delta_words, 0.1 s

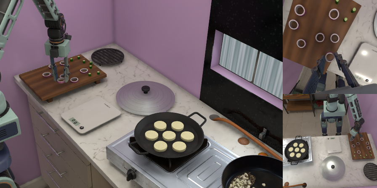R -352 996 1556, 0 100 0, 98 0 -19, 38. Base. Camera 1101, 1 57 82, 100 -2 0

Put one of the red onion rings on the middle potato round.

R right 1 up 12 near 1 cw 1 close 1 B500500500
